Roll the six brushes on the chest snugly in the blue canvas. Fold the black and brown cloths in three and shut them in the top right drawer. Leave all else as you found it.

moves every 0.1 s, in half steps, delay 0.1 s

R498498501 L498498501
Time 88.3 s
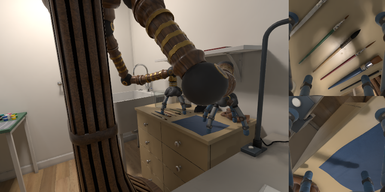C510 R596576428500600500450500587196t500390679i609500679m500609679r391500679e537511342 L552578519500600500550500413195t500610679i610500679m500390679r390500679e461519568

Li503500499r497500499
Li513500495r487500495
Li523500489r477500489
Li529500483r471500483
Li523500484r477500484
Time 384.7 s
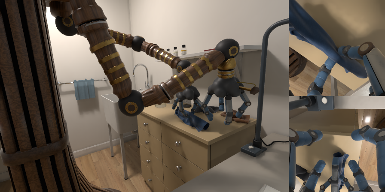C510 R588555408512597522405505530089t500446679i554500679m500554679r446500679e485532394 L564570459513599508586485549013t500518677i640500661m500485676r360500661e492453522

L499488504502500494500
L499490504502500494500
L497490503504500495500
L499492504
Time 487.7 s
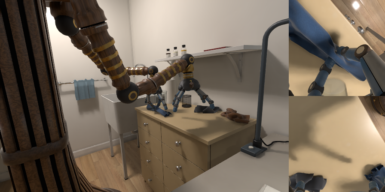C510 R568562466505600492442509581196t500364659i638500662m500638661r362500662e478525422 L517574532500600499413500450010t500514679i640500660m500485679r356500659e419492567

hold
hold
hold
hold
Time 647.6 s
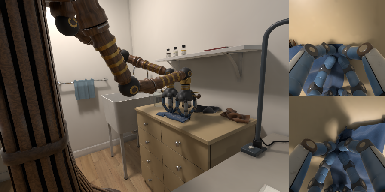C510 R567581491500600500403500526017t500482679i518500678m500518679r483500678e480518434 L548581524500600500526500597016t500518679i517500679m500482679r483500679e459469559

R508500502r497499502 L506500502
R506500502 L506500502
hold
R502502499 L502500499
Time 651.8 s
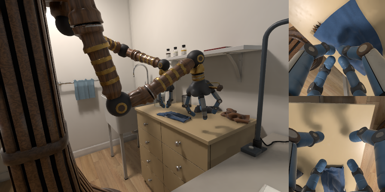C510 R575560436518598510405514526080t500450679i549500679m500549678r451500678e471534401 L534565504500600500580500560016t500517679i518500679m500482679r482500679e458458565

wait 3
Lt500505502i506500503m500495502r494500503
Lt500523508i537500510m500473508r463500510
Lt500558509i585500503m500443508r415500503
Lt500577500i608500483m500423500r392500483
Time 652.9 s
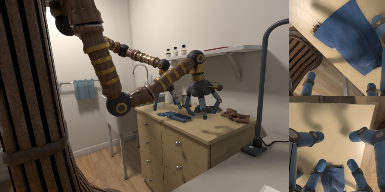C510 R575560436518598510405514526080t500450679i549500679m500549678r451500678e470534401 L534565504500600500580500560191t500606680i638500664m500395681r362500664e458458565

Lt500503499
Lt500493500m500501499
L498500499t500485499m500508499
Lt500488499m500511499
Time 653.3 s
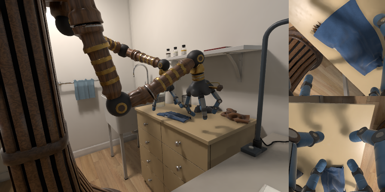C510 R575560436518598510405514526080t500450679i549500679m500549678r451500678e470534401 L534565504500600500580500560185t500600680i646500658m500395679r354500658e458458565

Lt500493499m500510499
Lt500497500m500511500
Lt500496500m500512500
Lt500495500m500513500
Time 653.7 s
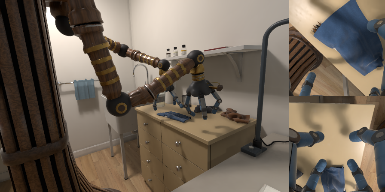C510 R575560436518598510405514526080t500450679i549500679m500549678r451500678e470534401 L534565504500600500580500560159t500590679i646500658m500411679r354500658e458458565

Lt500494500m500512500
Lt500493500m500512500
Lt500493500m500512500
Lt500493500m500512500
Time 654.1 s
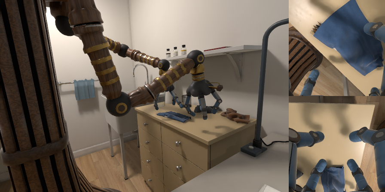C510 R575560436518598510405514526080t500450679i549500679m500549678r451500678e470534401 L534565504500600500580500560139t500583679i646500658m500424679r354500658e458458565

Lt500492500m500512500
Lt500492500m500512500
Lt500492500m500512500
Lt500491500m500512500
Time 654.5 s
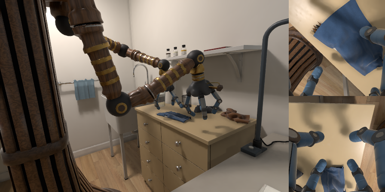C510 R575560436518598510405514526080t500450679i549500679m500549678r451500678e470534401 L534565504500600500580500560115t500573679i646500658m500438679r354500658e458458565

Lt500489500m500512500
Lt500488500m500512500
Lt500488500m500512500
Lt500488500m500512500
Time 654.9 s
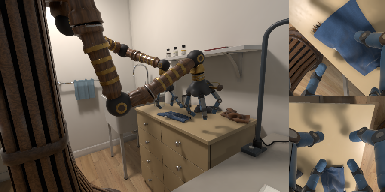C510 R575560436518598510405514526080t500450679i549500679m500549678r451500678e470534401 L534565504500600500580500560087t500559679i646500658m500453679r354500658e458458565

Lt500488500m500512500
Lt500488500m500505500
Lt500488500m500505500
Lt500488500m500503500
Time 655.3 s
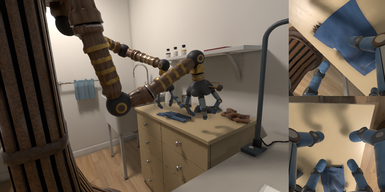C510 R575560436518598510405514526080t500450679i549500679m500549678r451500678e470534401 L534565504500600500580500560059t500542679i646500658m500463679r354500658e458458565

Lt500499499m500505499r501500500
Lt500497498i497500503m500509497r505500504
Lt500499500i500500499m500501500r499500499
Lt500495500i499500500m500502499r499500500
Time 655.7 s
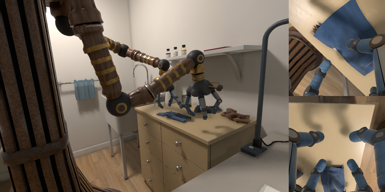C510 R575560436518598510405514526080t500450679i549500679m500549678r451500678e470534401 L534565504500600500580500560049t500538678i644500659m500469678r356500659e458458565

Lt500494499i495500504m500505498r506500505
Lt500500501i502500499m500497501r499500499
Lt500501501m500498501r498500498
L498500499t500501501m500494502
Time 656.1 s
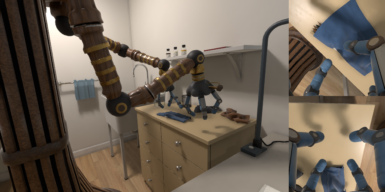C510 R575560436518598510405514526080t500450679i549500679m500549678r451500678e470534401 L534565504500600500580500560048t500536679i645500658m500468678r356500659e458458565

Lm500497501
L498502499
hold
L499502498
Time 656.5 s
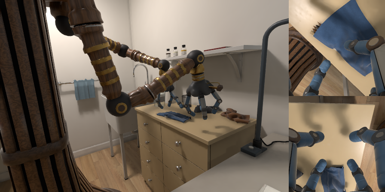C510 R575560436518598510405514526080t500450679i549500679m500549678r451500678e470534401 L534566504500600500580500560050t500535679i646500658m500466679r354500658e458458565

hold
R498498499 L498502499
L498502499
L498502499
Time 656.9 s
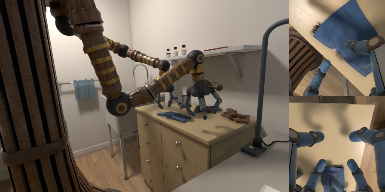C510 R575560436518598510405514526080t500450679i549500679m500549678r451500678e471534401 L534567504500600500580500560050t500535679i646500658m500466679r354500658e458458565

L498502499
L498504499
L498504499
L498502499
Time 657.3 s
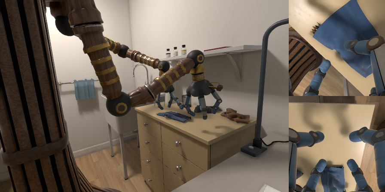C510 R575560436518598510405514526080t500450679i549500679m500549678r451500678e471534402 L534568504500600500580500560050t500535679i646500658m500466679r354500658e458459564

L498502499
L498504499
hold
L499502498
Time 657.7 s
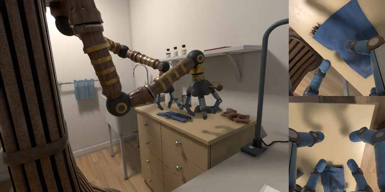C510 R575560436518598510405514526080t500450679i549500679m500549678r451500678e471534402 L534569504500600500580500560050t500535679i646500658m500466679r354500658e458460564

L499502498
L499504498
L498504499
hold
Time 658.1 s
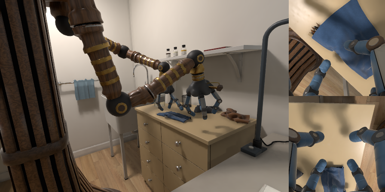C510 R575560436518598510405514526080t500450679i549500679m500549678r451500678e471534401 L534570504500600500580500560050t500535679i646500658m500466679r354500658e458460564

L498502499
L499504498
hold
L498502499e505498497
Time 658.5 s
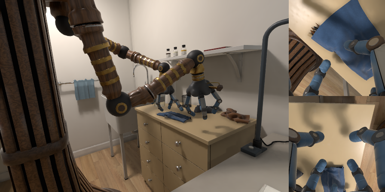C510 R575560436518598510405514526080t500450679i549500679m500549678r451500678e471534401 L534571504500600500580500560050t500535679i646500658m500466679r354500658e458461564

L498502499
L498502499
L498502499
L498504499
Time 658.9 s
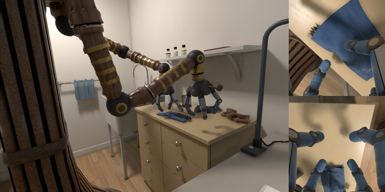C510 R575560436518598510405514526080t500450679i549500679m500549678r451500678e471534402 L534572504500600500580500560050t500535679i646500658m500466679r354500658e459461563

L498504499
L498502499
L498502499
L498504499
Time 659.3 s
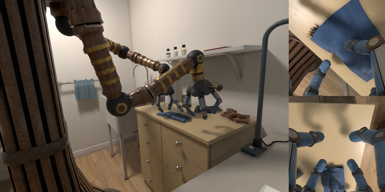C510 R575560436518598510405514526080t500450679i549500679m500549678r451500678e471534402 L534572504500600500580500560050t500535679i646500658m500466679r354500658e459461563

hold
L498502499
L498502499
L498502499
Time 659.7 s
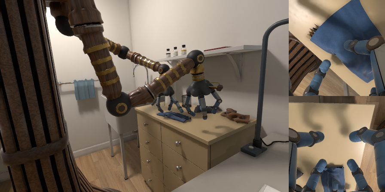C510 R575560436518598510405514526080t500450679i549500679m500549678r451500678e471534402 L534573504500600500580500560050t500535679i646500658m500466679r354500658e459462563

L498502499
hold
L499500498
L499500498
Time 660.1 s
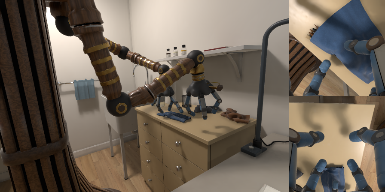C510 R575560436518598510405514526080t500450679i549500679m500549678r451500678e471534402 L534574504500600500580500560050t500535679i646500658m500466679r354500658e459462563

hold
L498500499
hold
L498500499
L498500499
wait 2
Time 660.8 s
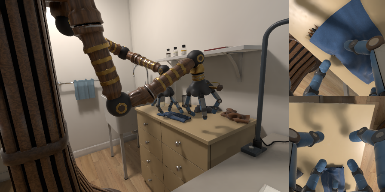C510 R575560436518598510405514526080t500450679i549500679m500549678r451500678e471534402 L534575504500600500580500560050t500535679i646500658m500466679r354500658e459463563

L498502499
L496508499
L496514499
L496516501
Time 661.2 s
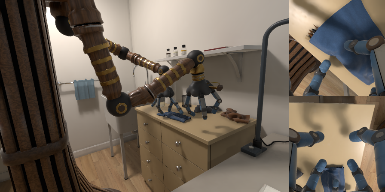C510 R575560436518598510405514526080t500450679i549500679m500549678r451500678e471534402 L534576504500600500580500560050t500535679i646500658m500466679r354500658e459464562

L496516501
L496516501
L496514499
L496510499
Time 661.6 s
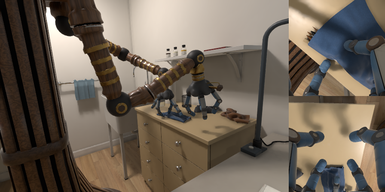C510 R575560436518598510405514526080t500450679i549500679m500549678r451500678e471534402 L533580504500600500580500560050t500535679i646500658m500466679r354500658e458466561

hold
hold
hold
Lt500495500m500505500
Lt500489500m500511500
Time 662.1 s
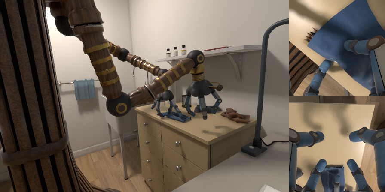C510 R575560436518598510405514526080t500450679i549500679m500549678r451500678e471534402 L533581504500600500580500560045t500532679i646500658m500468679r354500658e458466561

Lt500489500m500512500
Lt500499500m500502499
Lt500496498i498500501m500507497r503500503
Lt500493497i494500505m500510495r508500506
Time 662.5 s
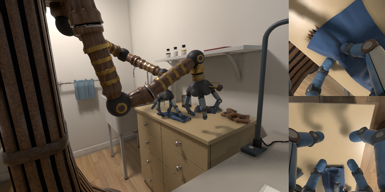C510 R575560436518598510405514526080t500450679i549500679m500549678r451500678e471534402 L533581504500600500580500560028t500525678i643500660m500477677r355500659e458466561

Li490500508
Li492500506m500506498r508500506
Li494500504r508500506
Lr508500505
